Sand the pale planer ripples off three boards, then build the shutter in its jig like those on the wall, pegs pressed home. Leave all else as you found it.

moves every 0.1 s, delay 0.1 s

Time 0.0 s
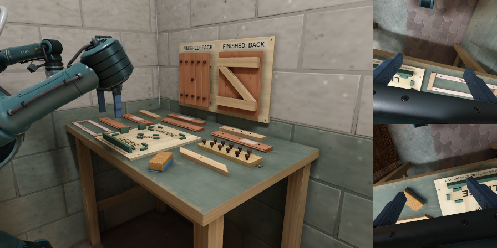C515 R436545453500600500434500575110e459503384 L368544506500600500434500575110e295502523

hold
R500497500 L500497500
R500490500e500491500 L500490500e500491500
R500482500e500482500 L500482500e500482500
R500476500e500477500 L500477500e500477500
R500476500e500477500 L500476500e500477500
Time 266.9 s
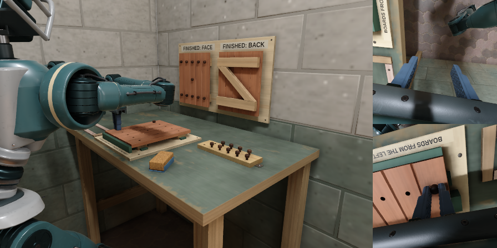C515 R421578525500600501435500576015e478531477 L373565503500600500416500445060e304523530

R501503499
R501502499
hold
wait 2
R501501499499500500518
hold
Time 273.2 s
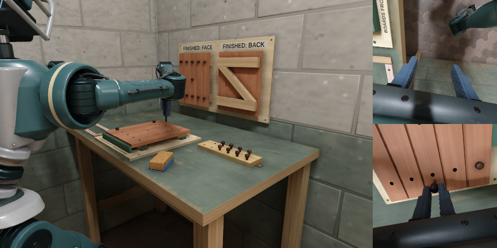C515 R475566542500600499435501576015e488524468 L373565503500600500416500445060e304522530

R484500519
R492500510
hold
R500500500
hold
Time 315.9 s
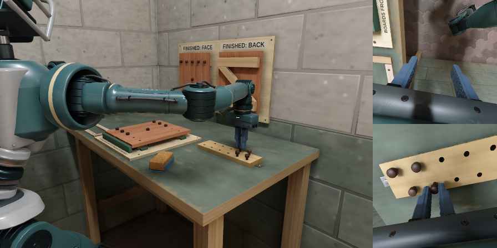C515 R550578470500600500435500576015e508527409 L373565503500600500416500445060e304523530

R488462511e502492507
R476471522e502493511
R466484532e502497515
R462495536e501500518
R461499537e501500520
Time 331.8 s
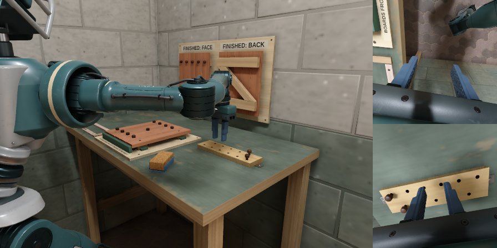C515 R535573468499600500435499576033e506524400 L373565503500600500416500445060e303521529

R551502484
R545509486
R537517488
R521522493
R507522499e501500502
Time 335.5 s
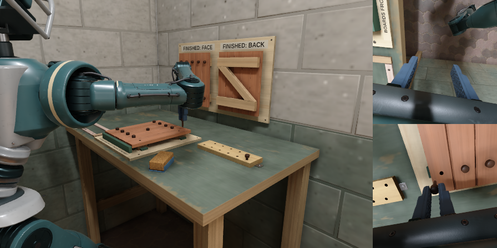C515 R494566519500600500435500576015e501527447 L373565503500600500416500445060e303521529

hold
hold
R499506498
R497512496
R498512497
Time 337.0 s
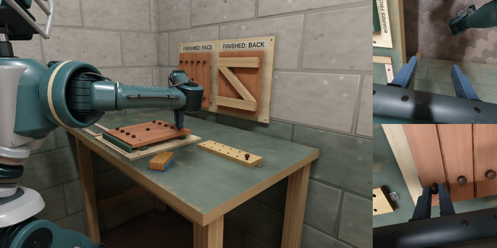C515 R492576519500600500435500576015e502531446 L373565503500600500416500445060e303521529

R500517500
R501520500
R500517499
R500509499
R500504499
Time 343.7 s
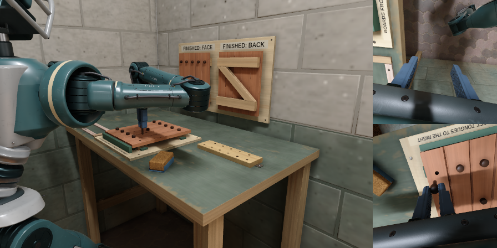C515 R455566487500600500435500576015e506527435 L373565503500600500416500445060e303521529

hold
hold
R499506498
R497512497
R498511498
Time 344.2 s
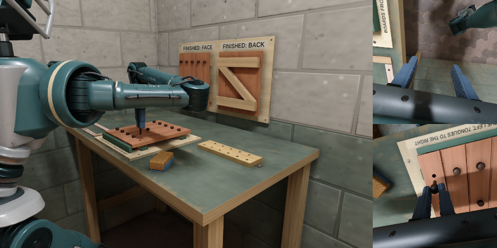C515 R455566487500600500435500576015e506528435 L373565503500600500416500445060e303521529

R499508499
R500506499
R500505500
R500505500
R500506500
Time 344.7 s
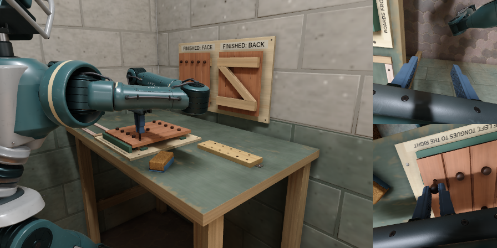C515 R454571486500600500435500576015e506529434 L373565503500600500416500445060e303521529

R500508500
R500511500
R500512500
R500512500
R501513500
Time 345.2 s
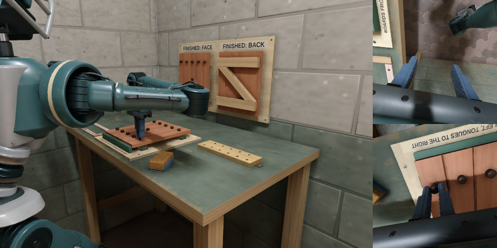C515 R454576486500600500435500576015e506531434 L373565503500600500416500445060e303521529

R501514499
R501515499
R501512499
R501507499
R501502499
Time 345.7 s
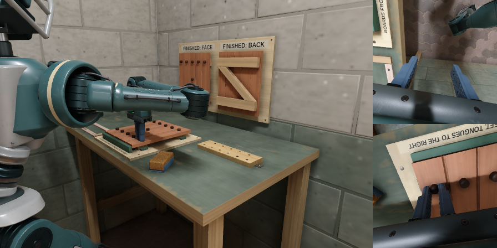C515 R454579486500600501435499576015e506532433 L373565502501600500416500445060e303521529

R501500499
hold
hold
R501500499500500500518
R501499499
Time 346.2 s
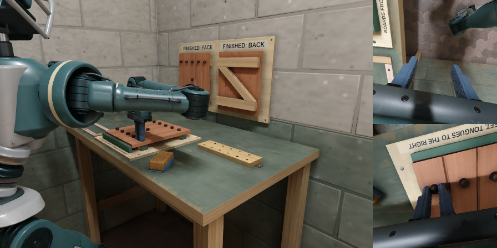C515 R454579486500600500435500576015e506532433 L373565503500600500416500445060e303521529

hold
R500497500
R500490500
R500480500
R500468500
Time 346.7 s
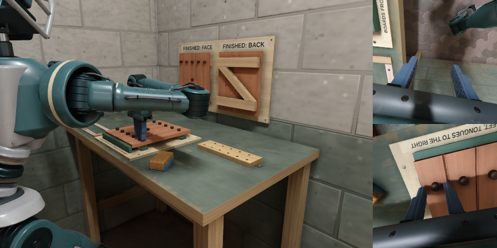C515 R454576486500600500435500576033e506532433 L373565503500600500416500445060e303521529

R501460502
R506460508e499483509
R512466515
R514480517
R513493515
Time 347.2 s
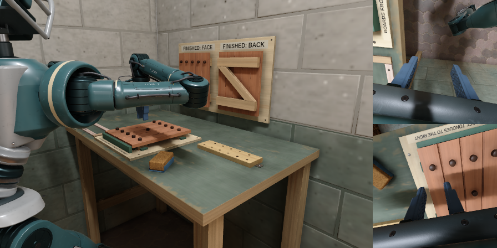C515 R458556491500600500435500576033e505524438 L373565503500600500416500445060e303521529

R508499508
hold
hold
hold
hold
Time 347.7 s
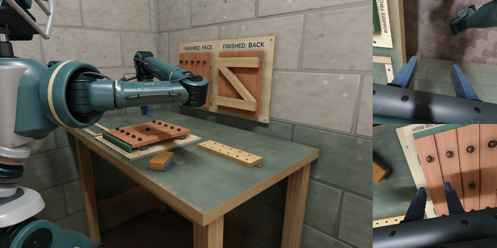C515 R460556493500600500435500576033e505524438 L373565503500600500416500445060e303521529

hold
hold
hold
hold
hold
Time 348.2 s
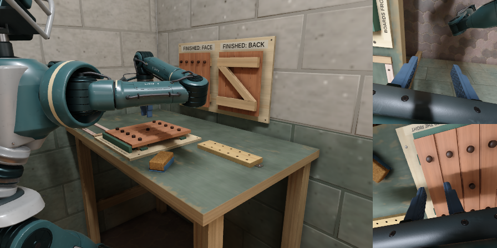C515 R460556493500600500435500576033e505524438 L373565503500600500416500445060e303521529

hold
hold
hold
hold
hold
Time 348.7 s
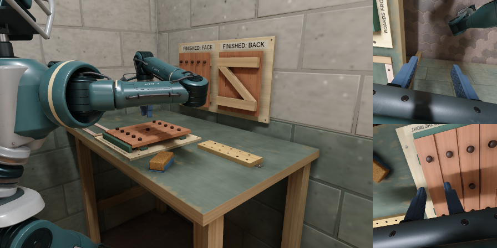C515 R460556493500600500435500576033e505524438 L373565503500600500416500445060e303521529

done
